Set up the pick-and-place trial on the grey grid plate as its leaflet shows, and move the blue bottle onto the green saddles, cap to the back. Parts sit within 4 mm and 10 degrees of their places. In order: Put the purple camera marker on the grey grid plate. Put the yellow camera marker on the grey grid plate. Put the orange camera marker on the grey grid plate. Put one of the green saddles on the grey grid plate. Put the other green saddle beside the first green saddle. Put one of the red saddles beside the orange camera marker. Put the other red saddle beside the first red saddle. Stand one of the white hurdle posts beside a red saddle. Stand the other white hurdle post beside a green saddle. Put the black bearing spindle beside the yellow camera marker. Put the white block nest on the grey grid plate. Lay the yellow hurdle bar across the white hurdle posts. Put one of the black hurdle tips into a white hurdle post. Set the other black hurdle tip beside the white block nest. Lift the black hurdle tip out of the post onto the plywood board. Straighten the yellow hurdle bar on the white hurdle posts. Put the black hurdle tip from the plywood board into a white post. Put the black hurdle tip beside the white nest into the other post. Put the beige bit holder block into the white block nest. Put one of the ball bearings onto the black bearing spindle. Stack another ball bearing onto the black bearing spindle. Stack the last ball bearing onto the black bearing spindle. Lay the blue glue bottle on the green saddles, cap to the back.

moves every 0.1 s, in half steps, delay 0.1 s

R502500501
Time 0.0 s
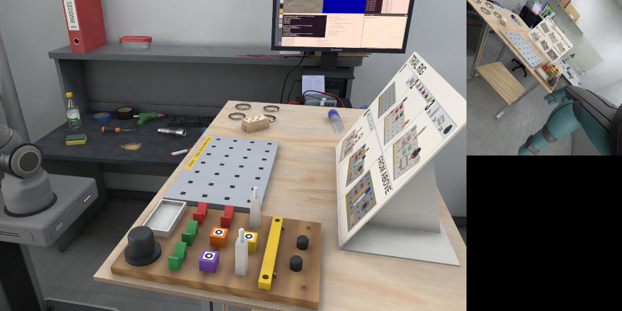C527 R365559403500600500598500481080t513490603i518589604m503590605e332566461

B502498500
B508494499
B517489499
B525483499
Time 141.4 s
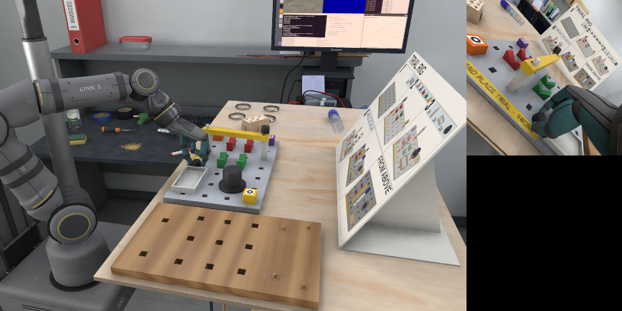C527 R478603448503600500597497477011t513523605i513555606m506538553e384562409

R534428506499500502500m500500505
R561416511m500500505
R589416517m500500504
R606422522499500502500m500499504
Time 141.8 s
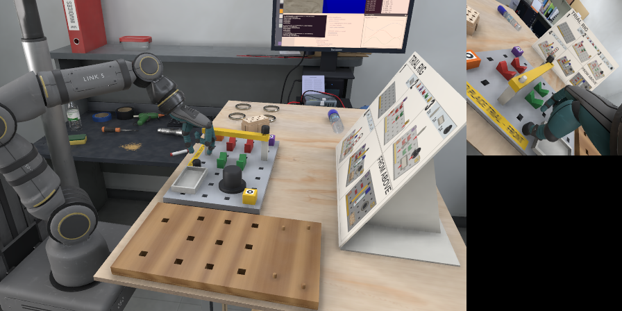C527 R482593449502600500597498477019t512518605i513561606m506537558e389560410

R617432522
R622438525
R627446524500500500500
R627458524
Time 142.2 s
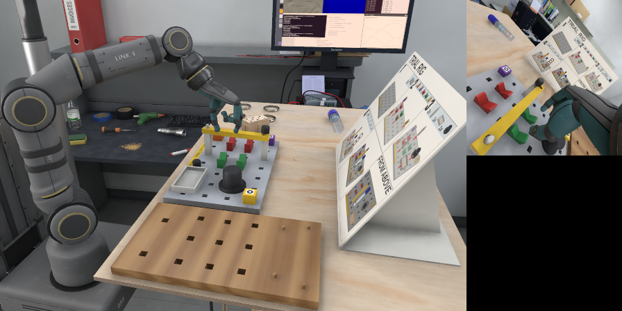C527 R498582453501600500597499477019t512517605i513561606m506536562e405556420

R609490521500500500500
R584522517
R551542509
R527544503
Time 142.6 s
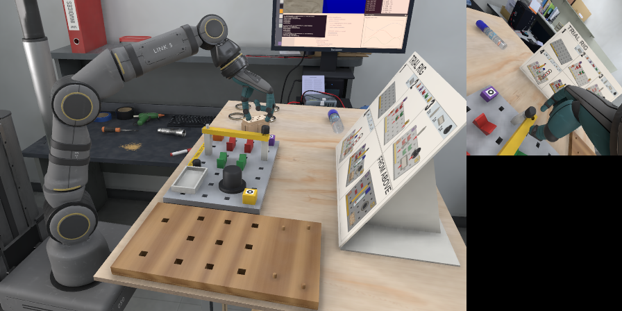C527 R516578456500600499597500477019t512517605i513561606m506536562e422558429

R509532500
hold
R501506498502500501500
R501502498
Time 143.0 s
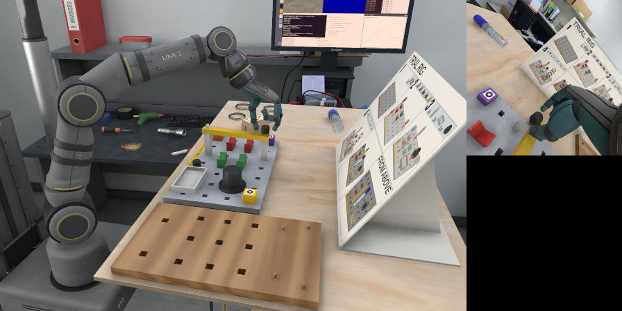C527 R519584457500600500597500477019t512517605i513561606m506536562e424559430

hold
hold
R501500498t500504500i500496500
Rt500506500i500494500
R501502498
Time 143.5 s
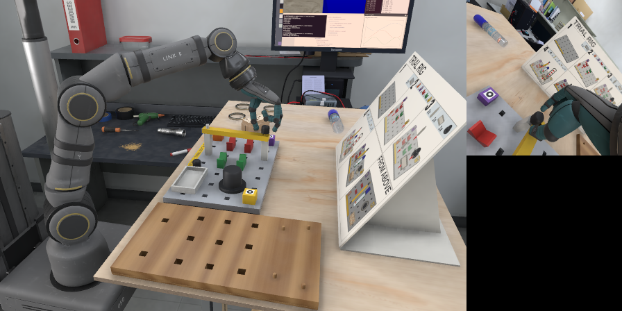C527 R519584457500600500597500477018t513518605i513561606m506536562e424559430

Rt500505500i500494500
R501500498t500505500i500494500
Rt500505500i500494500
Rt500501499i500498499
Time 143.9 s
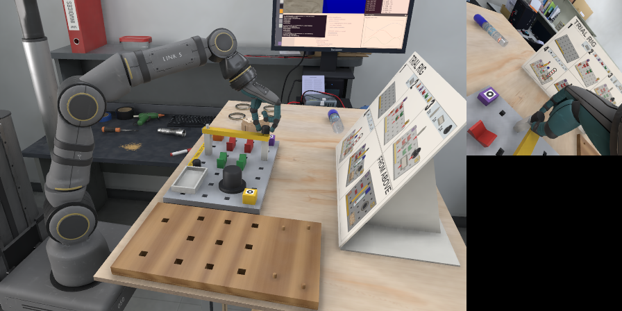C527 R519585457500600500597500477009t513524605i513554606m506536562e424559430

R501496498t501505498i501494498
R501476498t501509497i502491497m500500498
R501456494t501512497i502489497m500500497
R511446470
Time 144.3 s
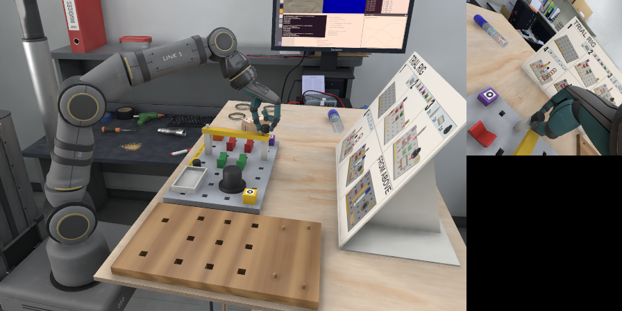C527 R519584457500600500597500477007t513525604i513552605m506536562e424559430

R521454442m500500497
R533492414i501489496m500500497
R538538397
R541574389
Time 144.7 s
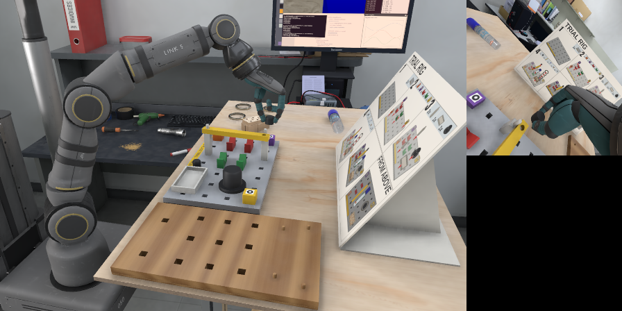C527 R522577450500600500597500477006t512525604i513552606m506537558e427559430

R538594392m500500497
R533604408
R525604426
R516592453i502490497m500501498
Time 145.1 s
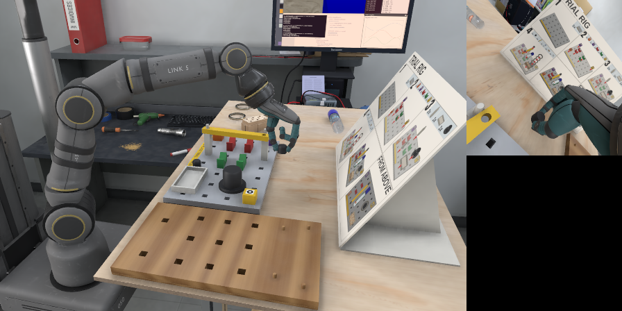C527 R528590434500600500597501477006t512525604i513551605m506537555e426559426

R507574473
R503546488
hold
hold
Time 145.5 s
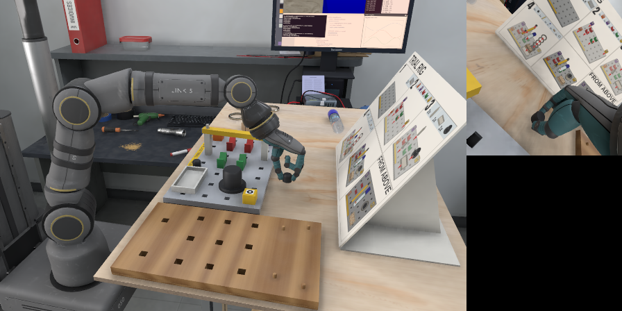C527 R530603428500600500597500477007t512525604i514552605m506538553e425559425

hold
hold
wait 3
R501504498
R501510498
